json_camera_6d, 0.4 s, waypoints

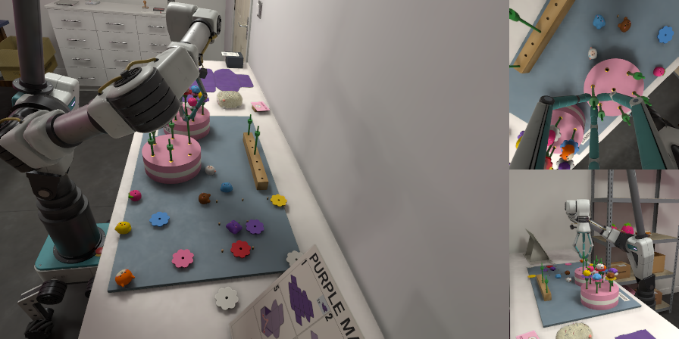R -225 -177 927, -10 78 62, -93 14 -33, 14, tips 0 -13 198, 10 6 199, -13 7 199. Base. Camera 652, 11 -78 -62
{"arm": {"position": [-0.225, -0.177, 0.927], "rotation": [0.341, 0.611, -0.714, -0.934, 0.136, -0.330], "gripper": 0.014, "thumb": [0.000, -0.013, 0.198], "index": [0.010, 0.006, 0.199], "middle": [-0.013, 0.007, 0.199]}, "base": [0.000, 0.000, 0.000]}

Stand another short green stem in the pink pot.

{"arm": {"position": [-0.226, -0.167, 0.935], "rotation": [0.332, 0.614, -0.717, -0.938, 0.131, -0.322], "gripper": 0.001, "thumb": [0.000, 0.001, 0.194], "index": [-0.011, -0.005, 0.190], "middle": [0.006, -0.004, 0.191]}, "base": [0.000, 0.000, 0.000]}
